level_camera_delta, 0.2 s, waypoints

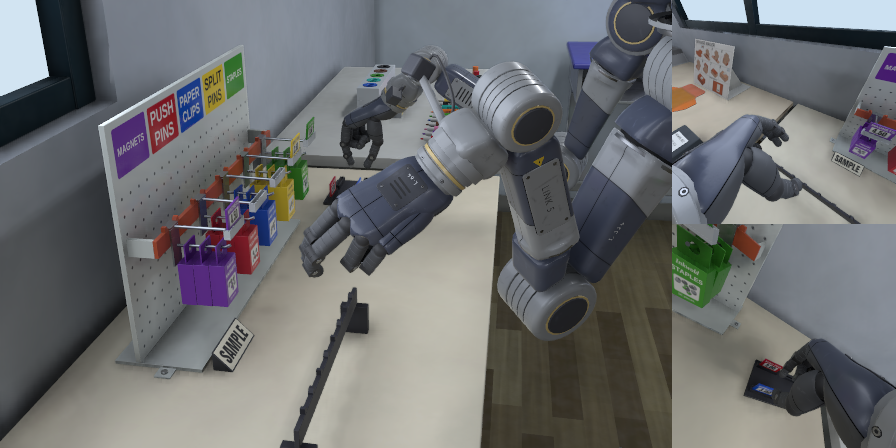R 32 499 1453, -9 100 4, -92 -9 38, 9, tips 15 30 124, 15 64 125, 6 44 74, -10 41 66, -21 39 60. L -5 356 740, -36 82 44, 78 0 63, 59, tips 15 -10 124, 24 -84 125, 6 -84 126, -10 -40 66, -22 -39 59. Base. Camera 1388, -1 40 92, 100 3 0

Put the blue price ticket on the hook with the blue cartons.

R499515506500499500501t500500500i500500500m499500500r500500500l500500500 L500501499500500500499t500499500i500501500m500500500r500500499l500500500 B500499500
